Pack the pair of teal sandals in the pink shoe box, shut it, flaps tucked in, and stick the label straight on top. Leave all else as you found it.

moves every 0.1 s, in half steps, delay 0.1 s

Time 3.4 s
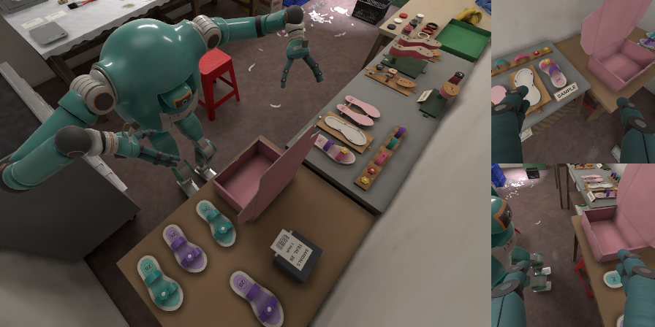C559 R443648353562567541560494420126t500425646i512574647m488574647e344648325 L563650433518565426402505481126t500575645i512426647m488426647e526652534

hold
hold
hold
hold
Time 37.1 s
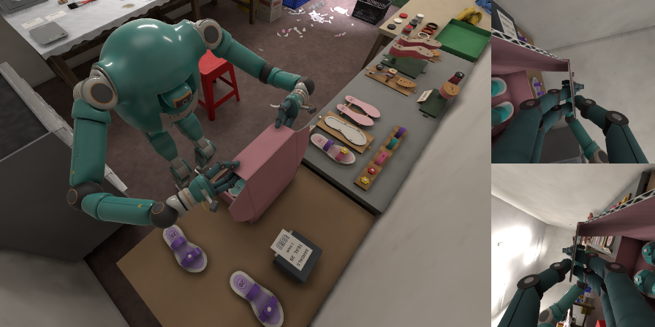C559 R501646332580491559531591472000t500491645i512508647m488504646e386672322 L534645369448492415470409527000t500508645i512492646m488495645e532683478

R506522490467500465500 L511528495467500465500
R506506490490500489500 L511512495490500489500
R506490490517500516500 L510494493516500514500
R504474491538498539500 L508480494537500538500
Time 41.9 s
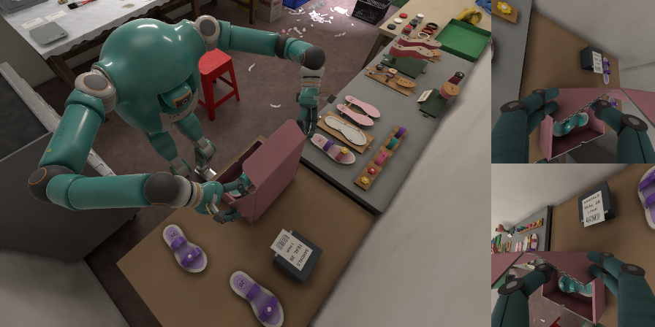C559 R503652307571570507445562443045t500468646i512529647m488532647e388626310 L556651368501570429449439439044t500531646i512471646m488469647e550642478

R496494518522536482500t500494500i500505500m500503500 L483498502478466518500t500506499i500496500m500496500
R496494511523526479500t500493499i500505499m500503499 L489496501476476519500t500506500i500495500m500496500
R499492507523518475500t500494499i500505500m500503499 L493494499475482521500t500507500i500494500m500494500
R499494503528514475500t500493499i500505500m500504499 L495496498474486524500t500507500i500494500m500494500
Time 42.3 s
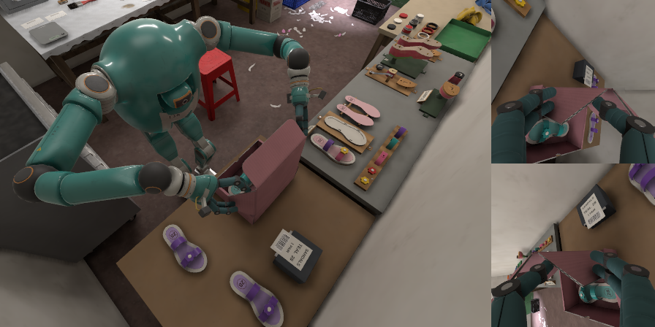C559 R503650310582557502447578466059t500460645i512535646m488539646e380627311 L554650368507557418471423443058t500539645i512465646m488462646e549647484

R501496502536514478500t500494499i500505500m500504500 L496498497473486531500t500506500i500494500m500494500
R504502500547516483500t500498500i500504500 L501502497477484543500t500503500i500496500
R506506499556518488500t500500501i500504500m500501500 L502506495482482554500i500496500m500498500
R510510497560522499500t500502501 L502510490492478560500t500499501i500498500m500500501
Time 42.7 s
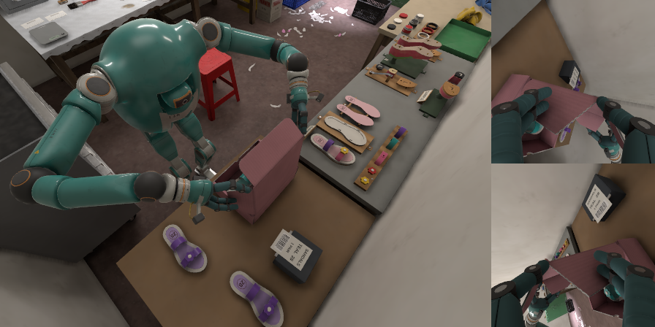C559 R503650310590544508456590500069t500456645i512539647m488544646e376632311 L554650367502544410504410456069t500544645i512460646m488455646e546656488

R514512497559524511500t500500501i500503500m500500501 L504514487504476561500t500500501i500497500m500500501
R518514500552520523500 L504514482516478555500
R521516501542514530500i500502500 L504514480525482546500
R520514504527504531500m500499500 L499512480526494530500m500501500
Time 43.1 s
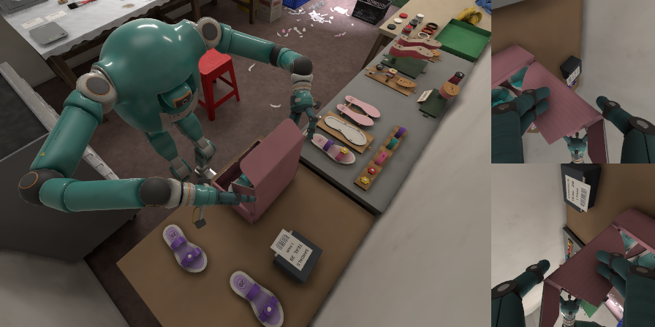C559 R506653309584553512447575540070t500456646i512542647m488544647e383632310 L555653364497553415545425452070t500544646i512458646m488455647e547655480

R518512509513494527500 L496510482524506517500
R513508509504490518500 L493508486519510506500
R510506506499492512500 L493504490512508501500m500501500
R504502504498496505500 L496502496m500500501
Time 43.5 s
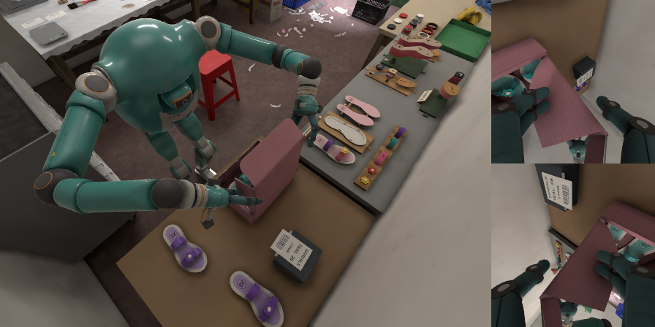C559 R509655311575563519435564542070t500456646i512543647m488543646e392631310 L553655362489564424547436440070t500544646i512457646m488457646e548651473

R502502504 L497500499500502500500m500501501
hold
hold
R500502504497496499500m500500501 L497502499500502496500
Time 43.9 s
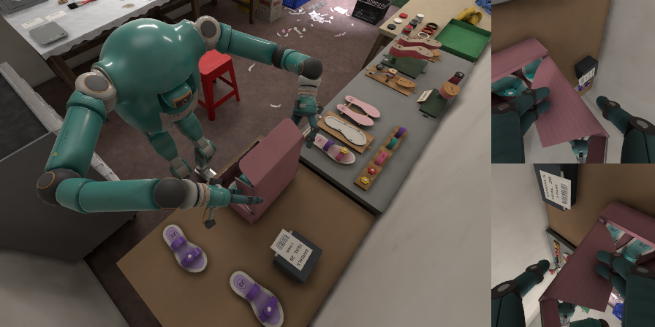C559 R509655311574564520435564541070t500456646i512543647m488543646e392631310 L553655362488564424547436439070t500544646i512457646m488457647e548651472

R496504511492492497500 L491504500500506491500
R492506520485488496500 L481508503498512487500
R490506525478484496500m500501500 L474510506497518481500m500500499
R487510529474480493500 L470512508497522472500
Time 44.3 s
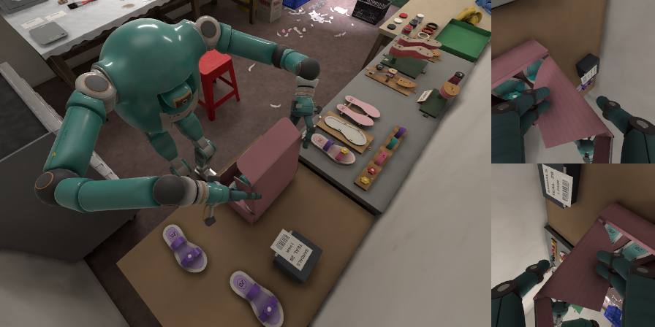C559 R507656315574565519433569527070t500456646i512543647m488542647e390631310 L549656362488565425534431436069t500544646i512457646m488458647e548652474

R485514532470478493500m500501500e478492500 L469514509496522469500
R481516534465478493500 L465518511496522466500
R480520537462478492500 L465522515496522462500
R479526535461480493500 L465524515496522460500
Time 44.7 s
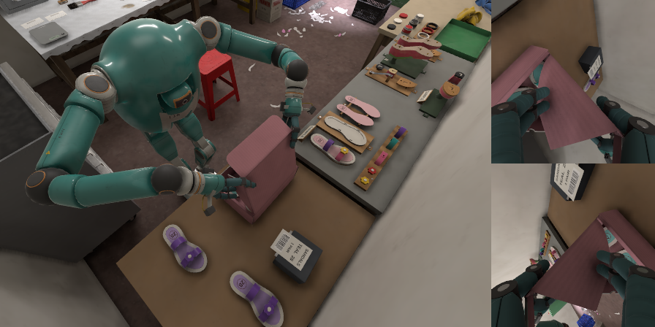C559 R503660322575565515435576497070t500456646i512543647m488543647e385629310 L542660365492565424503424435070t500544646i512457646m488457646e548653478

R480528532459480494500 L466528517497520459500
R480530528462482495500t500501499 L470532517500518460500t500500499
R479532524464484495500 L474534520500516464500
R473534518470486497500m500498500 L480532523502516472500m500503501
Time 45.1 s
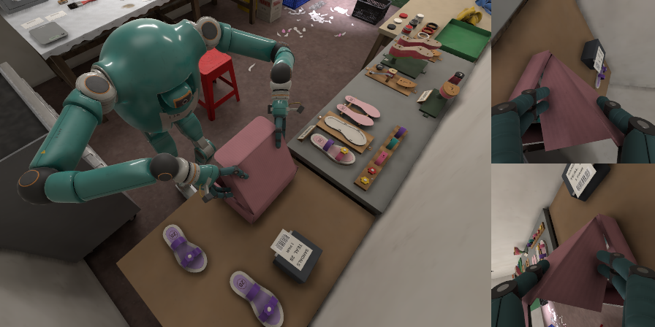C559 R499666328576565506440573466071t500456645i512543647m488545647e381630310 L536666369501565424472427437071t500545645i512457646m488455646e547654483

R470530511478486500500m500497500 L487530529503514479500t500499500
R468528503486488503500 L493528530504510485500
R469526500490492503500m500499500 L495524531504510491500t500498500m500501500
R477518498495494503500t500502501 L499518525504508494500m500499499
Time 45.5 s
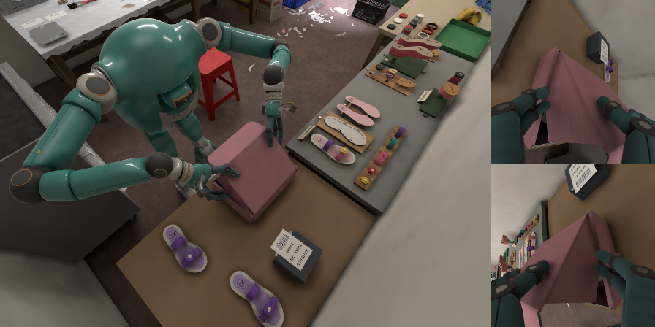C559 R492672329575566504444567452070t500455645i512543647m488543647e375629311 L534672376503566425457433439070t500546645i512457646m488458647e547654491

R486510498496496502500 L501512515503504496500t500497500
R493506499498498501500 L499506507m500499500
hold
R500500500 Lt500496500
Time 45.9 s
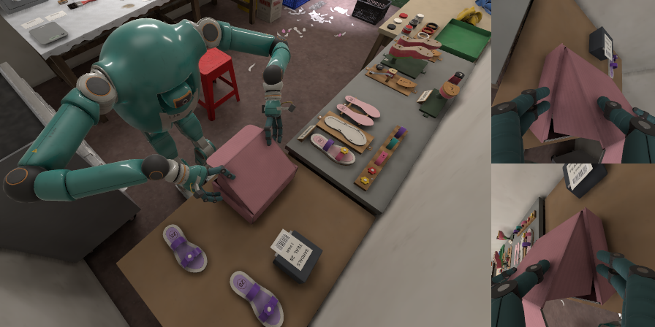C559 R490674329574567505444566449070t500456646i512543647m488543647e373629312 L534674378502567426455434439070t500545645i512457646m488457647e546653493

Rt500502500
R500498500
R496490500503496501500
R491480500504492500500
R483462502505486497500t500500499 L501502502t500497501
R476446505510480497500t500501500 L501504502
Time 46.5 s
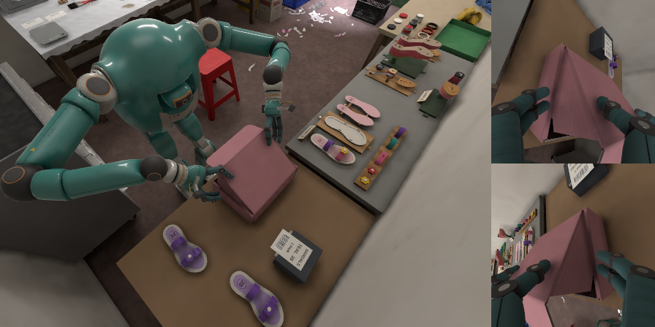C559 R488671329574567510446567449068t500457646i512543647m488543647e371626312 L534674378502567426455434439070t500544645i512457646m488457647e546654493

R472432516510472497500t500504500i500497500m500497500 L499504503
R471428528508466498500t500503500 L498504501t500496500
R474432542504464500500t500503500 L498504501
R481440556503466501500t500508499i500494499m500494499
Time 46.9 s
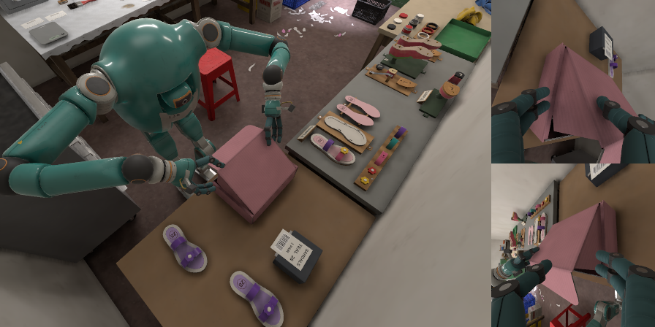C559 R482656334570565529459571443063t500460646i512541647m488541647e367621314 L534674378502567426455434439070t500544646i512457646m488457647e546654493

R499458574503474501500t500503500i500495500m500495500e526492494
R515480589502486499500t500504500m500497500 Lt500497499
R529498599500494500500i500497500m500497500
R537508605t500503500
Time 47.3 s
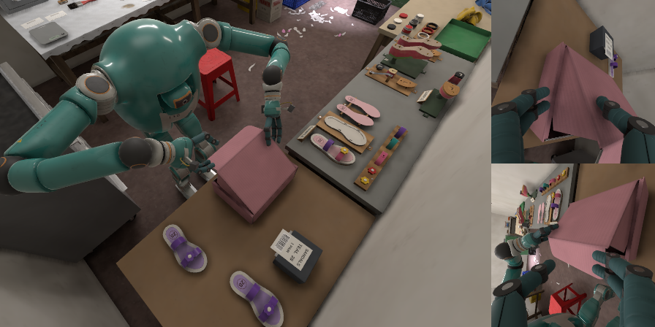C559 R483649351565564541468571438054t500465645i512536646m488536647e375621312 L533674378502567426455434439069t500543646i512457646m488457647e546654493

R543520604t500508499i500494499m500493499
R542530598t500505500i500495500m500495500
R543538590m500495500
R541542582503500501500t500502501i500496501m500496501 L500502500t500498500
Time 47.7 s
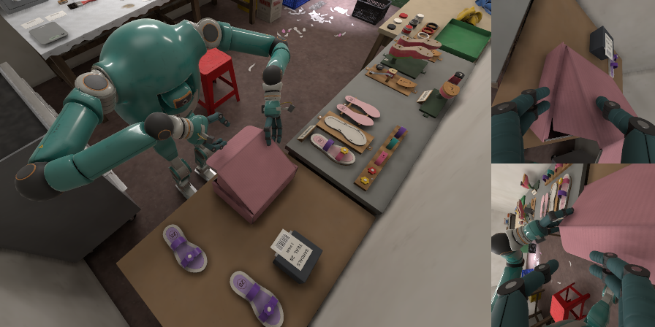C559 R492654374564565541469571437043t500471645i512531646m488531646e394625310 L533674378502567426455434439068t500543645i512457646m488457647e546654493

R538546559i500496500m500496500
R532548533500500500500t500504500i500498500e552530510 L499504503500502500500t500499500
R528548506t500509498i500494499m500494499e525526505
R525544488t500500499i500499500m500499500 L498504501
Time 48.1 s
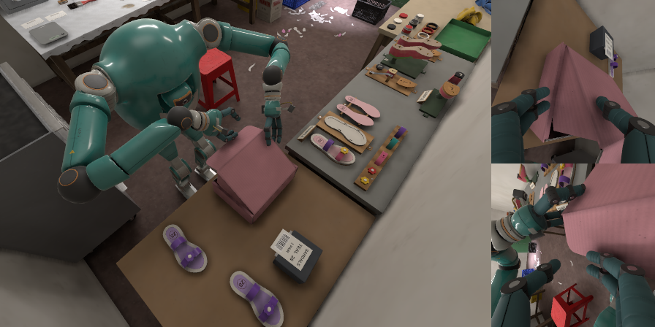C559 R500664385564565541468571437036t500474646i512527646m488527646e407632312 L533675378502567426455434440069t500543645i512457646m488457647e546654493

R524536477t500497500 L498504501502502499500
R527528473i500502501 L498504501
R529520472
R529514472i500502501 L499504503
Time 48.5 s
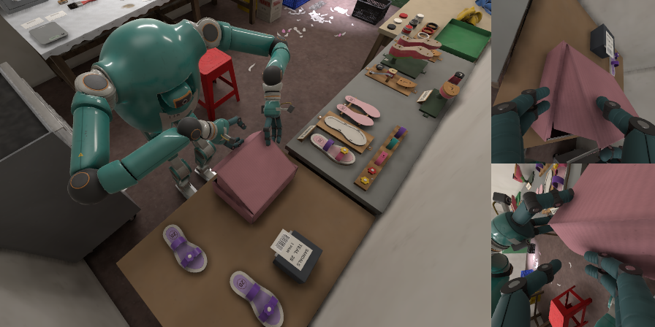C559 R506671380564565541468571438035t500473645i512525646m488526646e408636312 L533675378502568426454435439069t500543645i512457646m488457647e546654493

R528506475i500502501 L499506503502502499500
R525504479 L497508504502504499500
R515506486 L496512504503506501500
R506510495i500501500 L494516505504506500500t500498501
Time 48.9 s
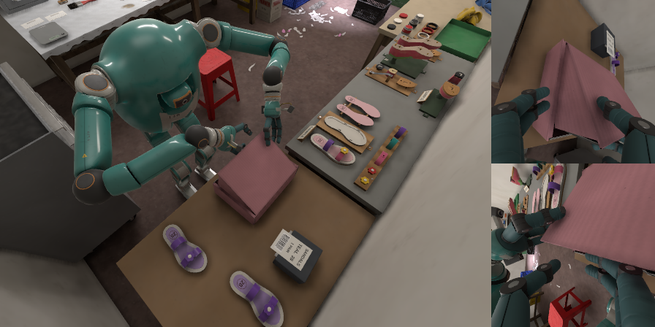C559 R511673376564565541468571438036t500473645i512527647m488526646e409637313 L533676379501568427453435440070t500545645i512457646m488457647e546654494

R500514500 L492522506504506500500
R495514503499500498500 L490526507504508498500
R490512507i500498499 L493526508504508498500
R485508510 L493524508504506500500t500496500
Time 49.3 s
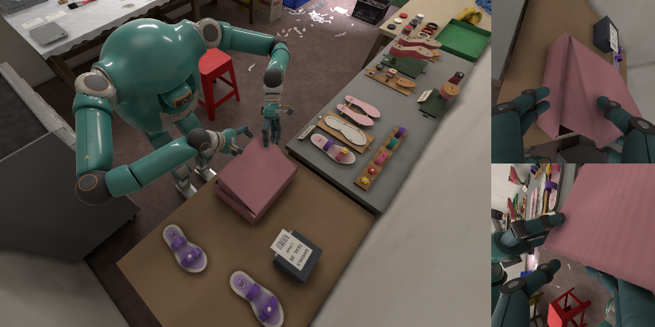C559 R510677377564565541468571438037t500473645i512529647m488526646e409639313 L532680380498569428451437440071t500545646i512457646m488457647e545655495

R478500513i500497499e487494496 L494522505504504500500
R470490512i500497499 L495520503504506498500t500495499
R460480500 L497518504504506498500
R447476484501498502500i500499500 L497516504504504498500
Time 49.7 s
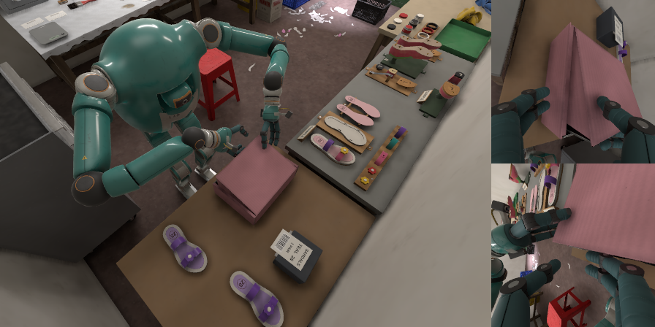C559 R504677379564565541468571438036t500473645i512526646m488526646e404638312 L531684381495571430449438441070t500544646i512457646m488457647e545656495

R436468456503494501500 L499518503504506498500
R431462429504494503500 L499522503504508500500
R436462416505498502500 L499524503504508500500
R447468412508504503500 L499524503504506500500
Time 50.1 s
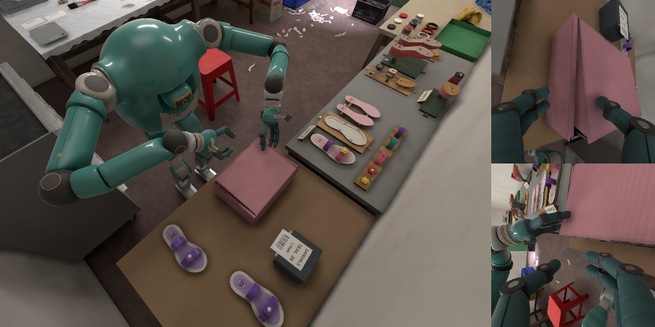C559 R490669367562565544469572438036t500473645i512526646m488526646e383629310 L531688381492573432446440442069t500544645i512457646m488457647e545657495

R469476415511514504500e431472510 L501522502504504498500
R488482419515522504500 L500518500502504499500i500501500
R500486415518530504500 L501508502m500501500
R506490410520536504500 L504492503t500499500i500504500m500504500
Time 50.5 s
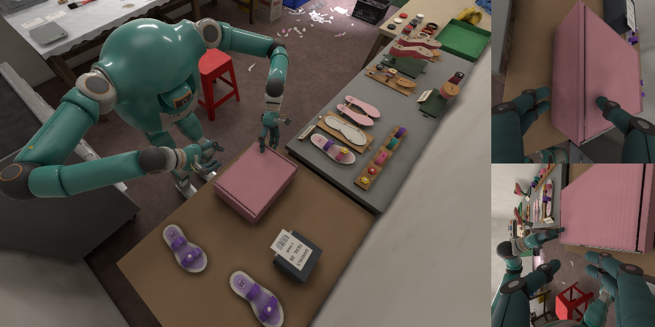C559 R484664349566562542460577450036t500473645i512526646m488526646e371625312 L530692382490574433444441442069t500543645i512458646m488457647e544658495

R508490409521538503500 L507468505i500505500m500505500
R510492408521538503500 L510446506t500501500i500509500m500508500
R522496406521538501500 L512438501501502502500t500498500i500501500m500501500
R535502404521538498500 L511444490502502504500t500493500i500503500m500503500
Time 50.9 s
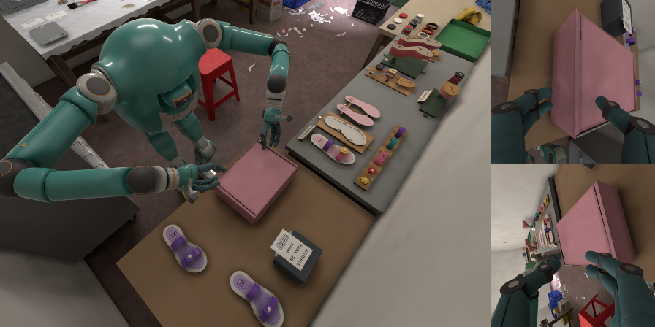C559 R487662328576557531448582476036t500473645i512526646m488526646e368625313 L532684383490574434444441442062t500543645i512464646m488463647e546652495

R552510403523540493500 L512458474503502505500t500492500i500506500m500507500
R566518400523540488500e544530489 L512474461504502509500t500488500i500512500m500512500
R573522401522540487500 L512482452505500511500t500488500i500512500m500512500
R576524406521538485500i500501500 L511484450504500509500t500488500i500512500m500512500
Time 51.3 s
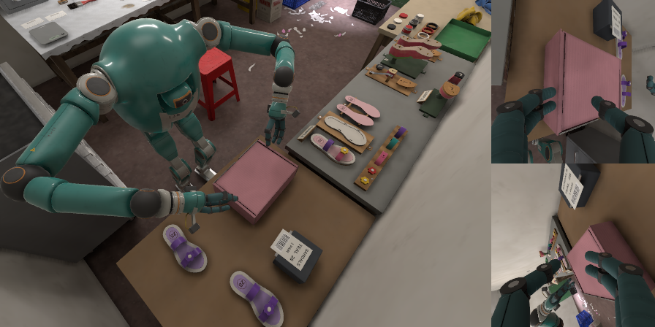C559 R499665306586548517450587507036t500473645i512525646m488526646e377631311 L534677377485576436446440441044t500532645i512471647m488471647e548651485

R573534419518532487500 L511484450504502509500t500489500i500505500m500506500
R569550437513526491500 L511488450506502508500i500505500m500506500
R564566462506516495500 L511486450504502509500t500495500i500505500m500506500
R558576482503508496500 L511486450504502509500t500495500i500505500
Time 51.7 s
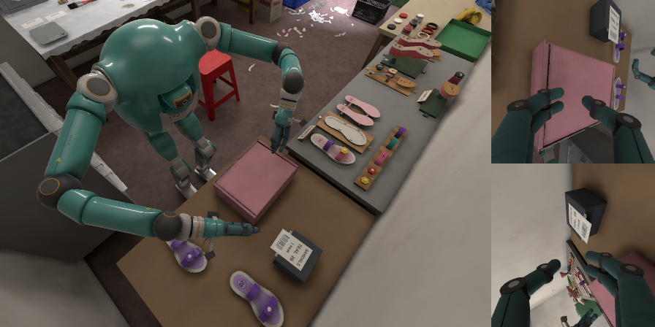C559 R515673290592539503461588527036t500473645i512526646m488526646e392643311 L537673365479577440449439439023t500520645i512479647m488480647e549650471

R547570495 L509486451504502509500t500495500i500505500m500506500
R532554497 L508486453504500507500t500495500i500505500m500506500
R518532500 L506490463503500505500t500495500i500505500m500506500
R507516501 L505494475503502505500t500496500i500505500
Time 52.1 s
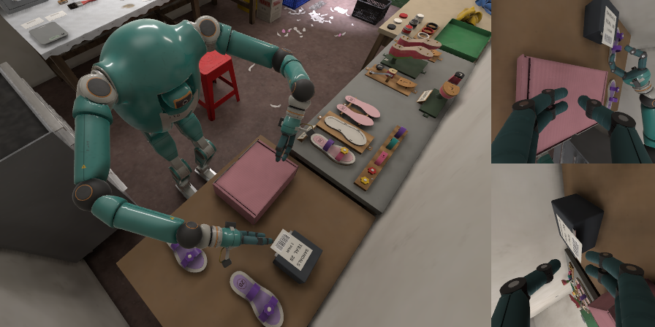C559 R524687288592539502463588529036t500473645i512526646m488526646e401653314 L538670355473578443452438438011t500514645i512485647m488487647e547648459

L503496487t500497499i500503499m500503499
Lt500493497i500506498m500507497
Lt500499500i500501500m500501500
Lt500501501m500499501
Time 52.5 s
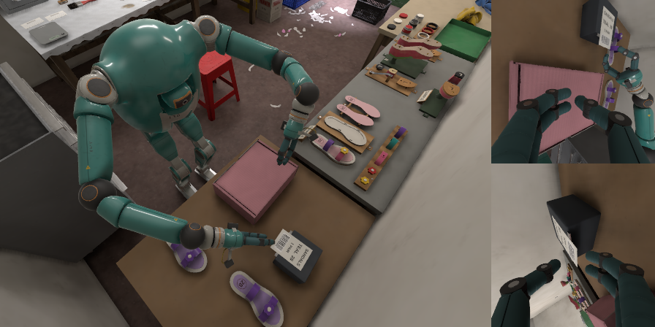C559 R524688288592539501463588529036t500473645i512526646m488526646e401653315 L539670353471578444453438438000t500509644i512491646m488493645e547647457

Li500499501
hold
L503500501m500499500
hold
hold
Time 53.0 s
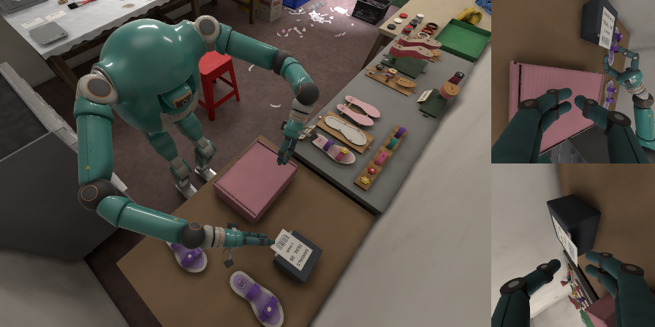C559 R524688288592539501463588529036t500473645i512526646m488526646e401653314 L539670353472578444453438438003t500511645i512490646m488490647e547647457

hold
R507504501i500499500
R515508504500502500500i500501500
R527514504t500504499i500497499m500497499
R535516503t500503500i500497500m500497500
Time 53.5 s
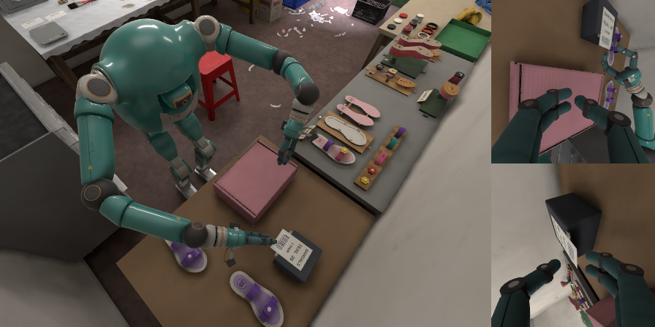C559 R527689289592538501463588529035t500473645i512526646m488525646e405654315 L539670353472578444453438438003t500511645i512490646m488490647e547647457

R538514504t500504500i500496500m500496500
R533508499t500507501i500493501m500493501
R525506496t500511500i500489500m500489500
R514504497t500511500i500489500m500489500
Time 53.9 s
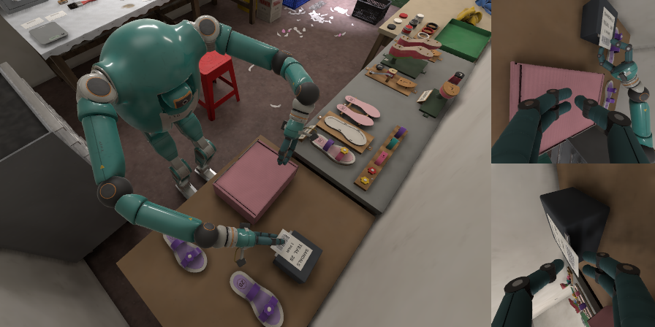C559 R535692289592538501463588529020t500481646i512519647m488518647e413657319 L539670353472578444453438438003t500511645i512490646m488490647e547647457

R506502499t500503499i500498499m500497499
Rt500507497i500494498m500494498
Rt500501500i500499500m500499500
Rt500505499i500496499m500496499
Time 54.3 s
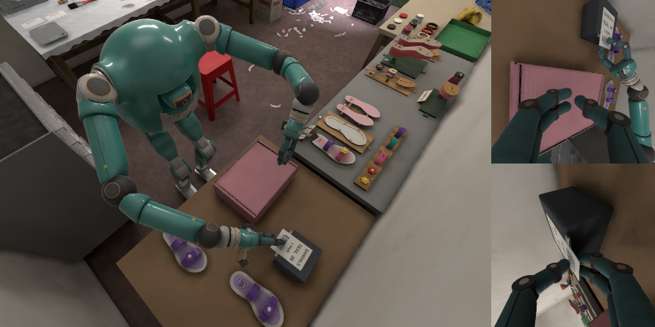C559 R535692289592538501463588529006t500489644i512512645m488511646e414657319 L539670353472578444453438438003t500511645i512490646m488490647e547647457

Rt500499502i500500501m500499501
Rt500502501i500497501m500497501
Rt500497501m500497501
Ri500496500m500495500
